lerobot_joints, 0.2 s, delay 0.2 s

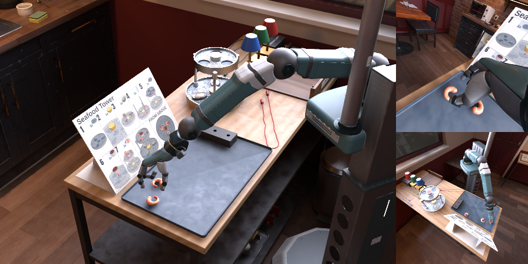R joints -81 71 57 10 33, 149 770 920, -30 20 -93, 57 82 0, 34, tips 15 13 124, 15 81 125, 6 43 74. Torso joints 744. Base. Camera -990 1106 2016, 73 -33 -60, -41 -91 -1
{"j1.pos": -81.1, "j2.pos": 71.4, "j3.pos": 57.2, "j4.pos": 9.8, "j5.pos": 32.7, "grip.pos": 35, "thumb_x.pos": 15.0, "thumb_y.pos": 13.1, "thumb_z.pos": 124.5, "index_x.pos": 15.0, "index_y.pos": 80.6, "index_z.pos": 125.3, "middle_x.pos": 6.3, "middle_y.pos": 43.4, "middle_z.pos": 74.4, "t1.pos": 744.5, "forward.pos": 0.0, "left.pos": 0.0, "turn_left.pos": 0.0}

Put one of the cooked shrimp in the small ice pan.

{"j1.pos": -81.5, "j2.pos": 75.9, "j3.pos": 53.1, "j4.pos": 9.3, "j5.pos": 32.6, "grip.pos": 36, "thumb_x.pos": 15.0, "thumb_y.pos": 13.0, "thumb_z.pos": 124.4, "index_x.pos": 15.0, "index_y.pos": 81.3, "index_z.pos": 125.3, "middle_x.pos": 6.3, "middle_y.pos": 43.4, "middle_z.pos": 73.7, "t1.pos": 744.4, "forward.pos": -0.3, "left.pos": 0.0, "turn_left.pos": 0.0}
